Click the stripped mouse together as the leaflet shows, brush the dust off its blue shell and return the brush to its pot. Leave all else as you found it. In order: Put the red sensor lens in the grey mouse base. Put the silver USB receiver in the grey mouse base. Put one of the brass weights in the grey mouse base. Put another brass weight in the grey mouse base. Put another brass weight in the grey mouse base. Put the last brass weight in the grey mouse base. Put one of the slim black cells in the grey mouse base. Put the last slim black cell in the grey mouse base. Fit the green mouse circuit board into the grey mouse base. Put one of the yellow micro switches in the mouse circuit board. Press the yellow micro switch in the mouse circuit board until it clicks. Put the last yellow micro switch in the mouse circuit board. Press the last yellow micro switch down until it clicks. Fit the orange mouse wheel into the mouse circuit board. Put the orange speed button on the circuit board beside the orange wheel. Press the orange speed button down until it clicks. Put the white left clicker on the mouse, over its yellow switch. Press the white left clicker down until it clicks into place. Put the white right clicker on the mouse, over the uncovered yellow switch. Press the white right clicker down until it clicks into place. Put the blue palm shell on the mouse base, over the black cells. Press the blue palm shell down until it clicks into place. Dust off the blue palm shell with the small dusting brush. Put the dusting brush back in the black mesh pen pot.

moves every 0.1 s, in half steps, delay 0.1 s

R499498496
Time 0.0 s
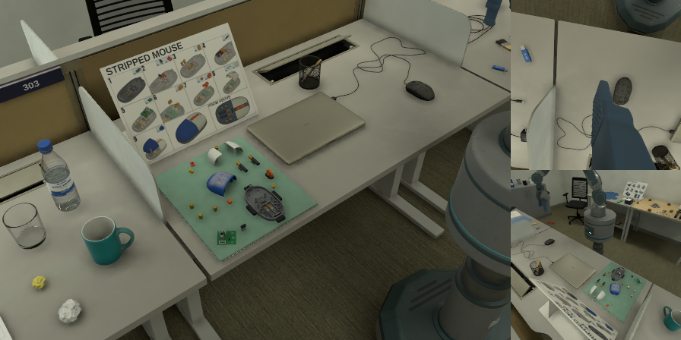C543 R669680598500600500412500452090e662559521

R487496499498500501500
R466492501496500501500
R441488502493500503500
R422484503489502504500
R406484501486502503500
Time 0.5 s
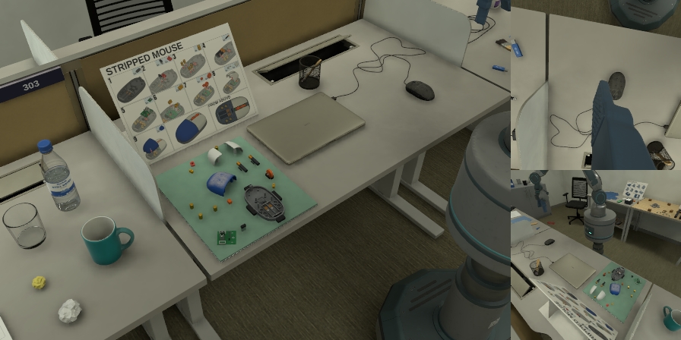C543 R658678599498600495412495452090e658561523

R391482496484500504500
R384482490484500504500
R385484486484500502500
R386484479484500502500
R383484471484500502500
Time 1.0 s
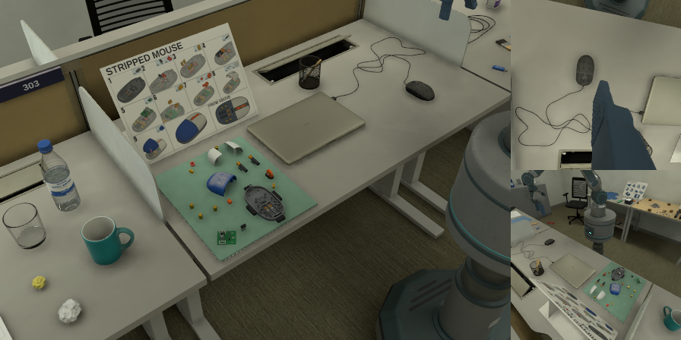C543 R631675598496598482412488454090e649564527

R385484466483498500500
R386486461482498498500
R391490457482498498500
R393490452482498498500
R396490444481496497500
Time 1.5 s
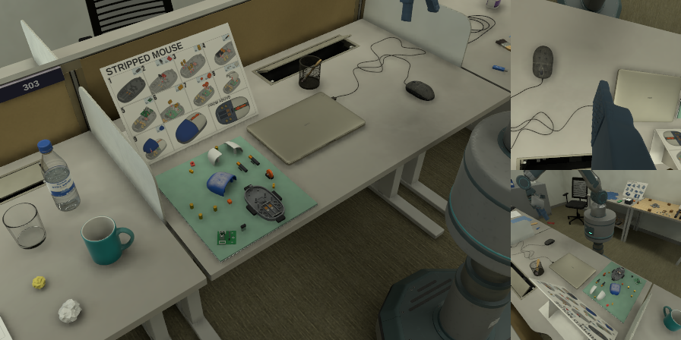C543 R601672589498594467412482455090e636568530

R397492440483496494500
R399494437483496494500
R404496433484496493500
R408496427484496491500
R411494423484494491500
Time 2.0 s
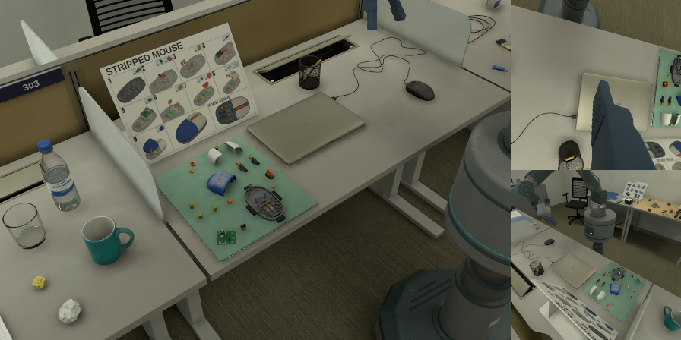C543 R575670574506588453413481454090e621575531

R421496426486494491500
R431496430486494493500
R450498445489496494500
R467496459492498497500
R484496476495498498500
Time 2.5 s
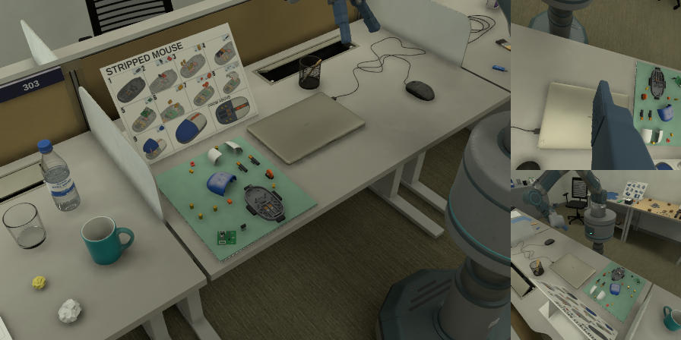C543 R556670557516581444414483452090e607581528

hold
hold
hold
hold
hold
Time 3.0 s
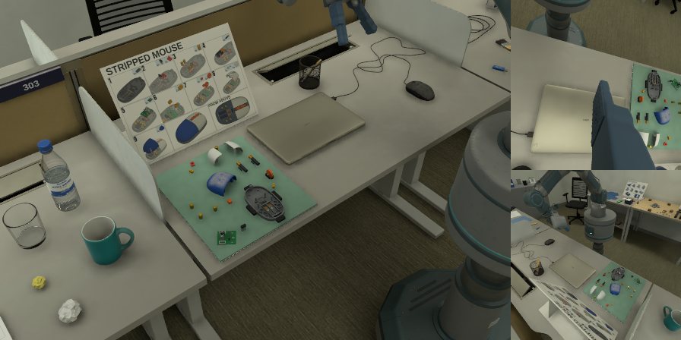C543 R554670555516580442414483452090e605582527

hold
R506496498
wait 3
B500501500
B499506501
B498515503
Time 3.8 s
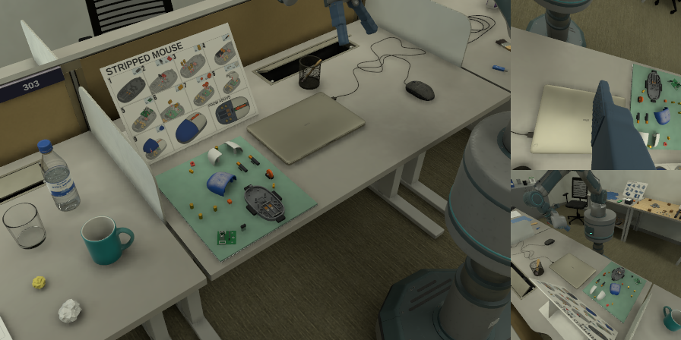C543 R555670555516580442414483452090e605582527

B496526505
R498498494502500499500 B495536506
B493545508
B492552510
B491559511
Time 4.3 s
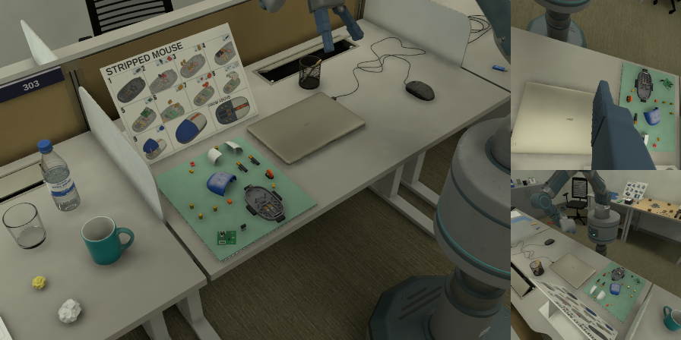C543 R542670544517580443415483450090e592581517

B491564512
B490568512
B490570513
B490570513
B490568512
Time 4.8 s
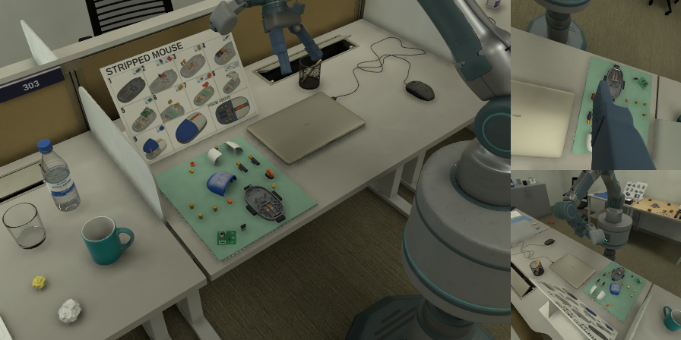C543 R511670517520580444417483446090e563582493

B490565512
B491561511
B492555510
B493547508
B494538507
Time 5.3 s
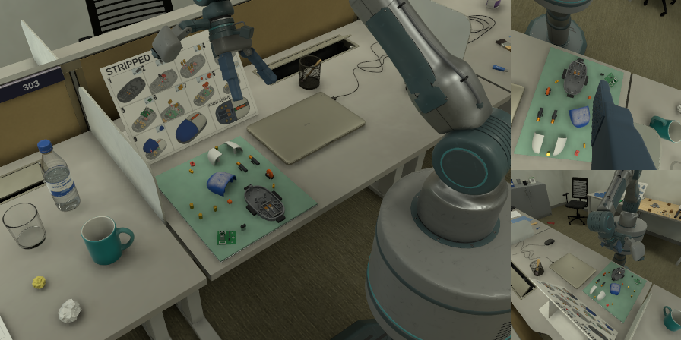C543 R483670490522580445420483443090e536582468

B496528505
B497518504
hold
hold
hold
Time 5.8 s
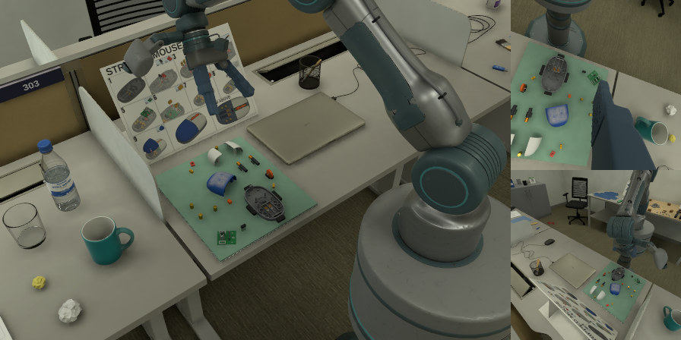C543 R472670479523580445421483441090e525582458

hold
hold
hold
hold
hold
R504504499e497514503
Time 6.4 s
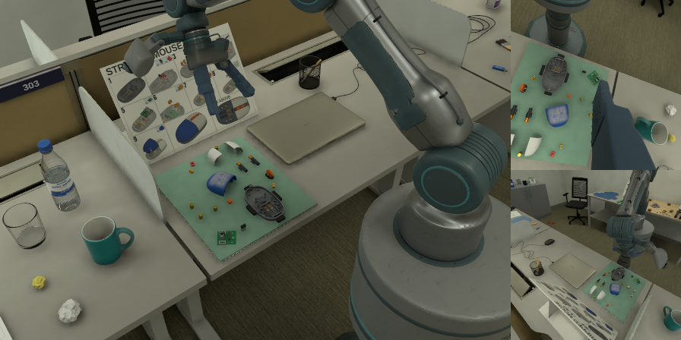C543 R472670479523580445421483442090e525582458

R504518499e497526503
R502534499e495542504
R502544499e495550504
R502554499e494554507
R504546499e495550504
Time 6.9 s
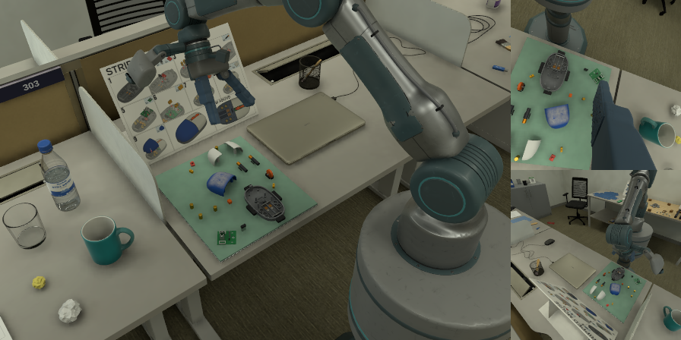C543 R472678479523580445421483442090e525588458

R504542499e497548503
R504538499e497548503
R503542501e497550503
R503542501e497550503
R502542499e497550503
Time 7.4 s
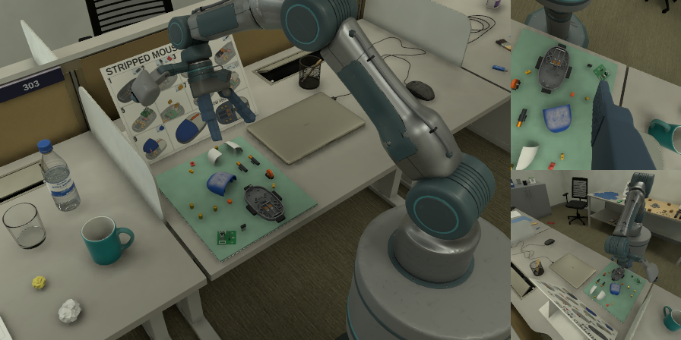C543 R472690479523580445421483442090e525600458

R504538499e497548503
R502536499e499546503
R502528499e499544503
R502514499e498530501
R504502499
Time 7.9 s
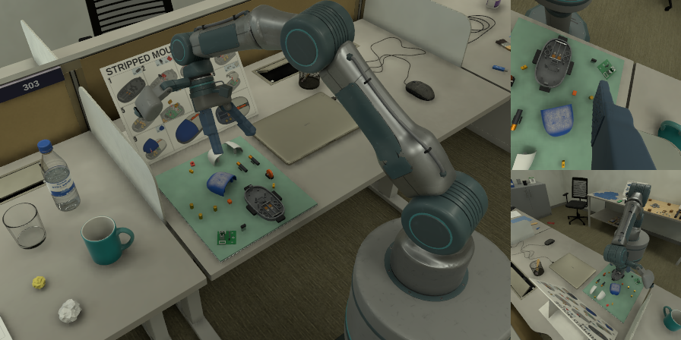C543 R472700479523580445421483442090e525611458

hold
hold
hold
R502504499
R502526499
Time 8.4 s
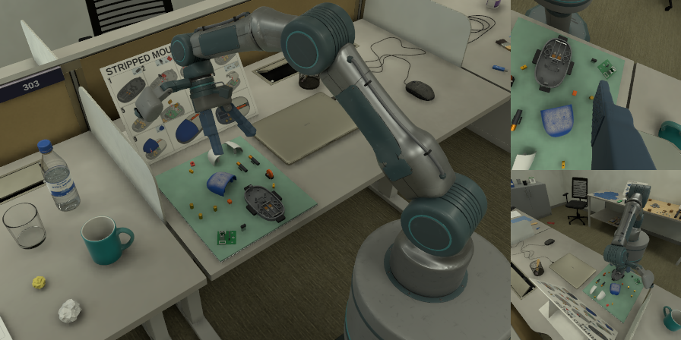C543 R472700479523580445421483442090e525612458

R504546499
R504536500
R503512501
hold
hold
hold
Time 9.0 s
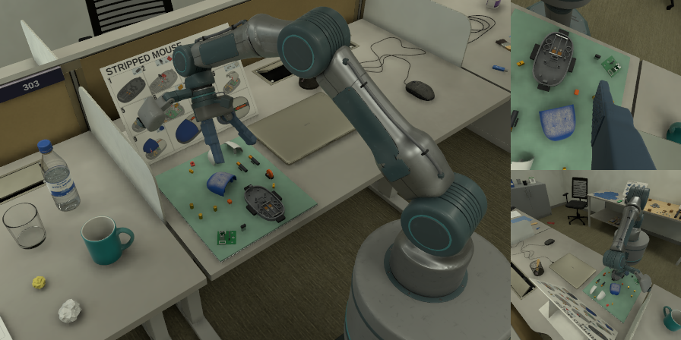C543 R472707479523580445421483442090e524614459

R500496506507490497500
R497494514516480491460
R494492522525470486460
R492492529529462482460
R490492534533452480460
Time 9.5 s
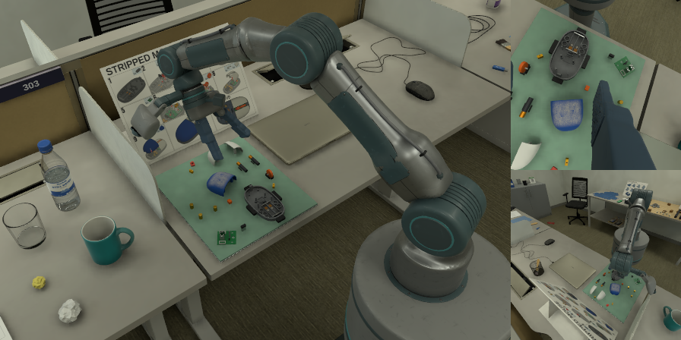C543 R471706483537584461430497428076e520616457

R489490537532446479461
R487488537531442479500
R486488540529440480500
R485492538526438479500
R485496538523436478500
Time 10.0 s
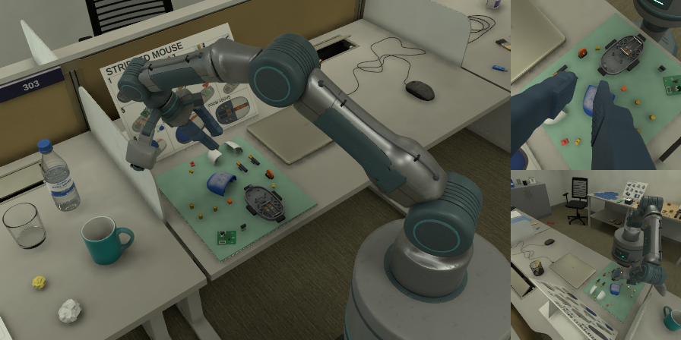C543 R467705493561579508475529407025e510622448

R485502538519434477500
R482508537516434476500
R482510535515436477500
R481512533512436476500
R479512534511434474500
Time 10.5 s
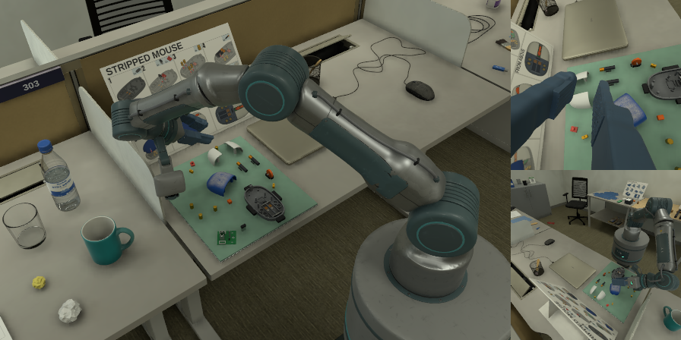C543 R463707503557562555536541416025e505622439

R477514535509432473500
R478516532507434474500
R480516530505436474500
R479520528504436473500
R477526529503434471500
